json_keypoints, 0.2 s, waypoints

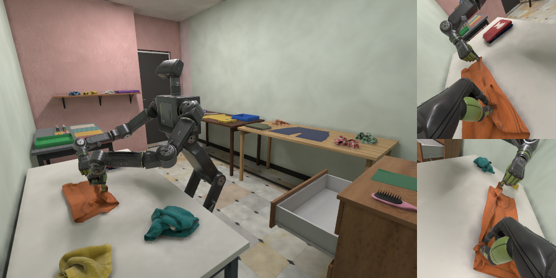R 530 -195 818, -13 0 -99, 9 100 -1, 0, tips 16 40 123, 17 54 124, 6 45 63, -10 43 56, -22 41 51. L 526 96 859, -2 0 -100, -6 100 1, 0, tips 15 -40 125, 16 -55 126, 6 -45 62, -10 -42 56, -22 -41 51. Base. Camera 664 1154 1370, -59 -76 -27, -79 61 -2
{"right": {"points": [545.9, -195.4, 936.7, 528.8, -205.1, 817.9, 530.7, -185.2, 817.7], "thumb": [15.7, 39.5, 122.8], "index": [17.0, 54.0, 124.2], "middle": [6.5, 45.1, 62.6], "ring": [-10.0, 43.2, 55.9], "little": [-21.8, 41.4, 51.0]}, "left": {"points": [529.1, 95.9, 979.4, 525.9, 106.5, 859.5, 527.1, 86.5, 859.4], "thumb": [15.0, -40.3, 125.1], "index": [16.1, -54.6, 126.5], "middle": [6.3, -45.1, 62.5], "ring": [-10.0, -42.5, 56.2], "little": [-21.7, -41.5, 51.1]}, "base": [0.0, 0.0, 0.000]}

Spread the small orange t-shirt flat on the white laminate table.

{"right": {"points": [551.4, -195.6, 934.2, 533.2, -205.7, 815.6, 535.0, -185.6, 815.3], "thumb": [19.7, 72.2, 105.4], "index": [22.7, 22.7, 104.8], "middle": [6.5, 44.9, 62.8], "ring": [-10.4, 42.9, 55.7], "little": [-21.2, 40.8, 51.6]}, "left": {"points": [547.7, 96.4, 972.0, 541.0, 107.2, 852.3, 542.2, 87.0, 852.1], "thumb": [20.7, -80.9, 101.6], "index": [25.9, -12.3, 100.6], "middle": [6.3, -44.8, 63.1], "ring": [-10.1, -42.7, 56.1], "little": [-21.3, -41.3, 51.5]}, "base": [-0.2, 0.0, 0.000]}
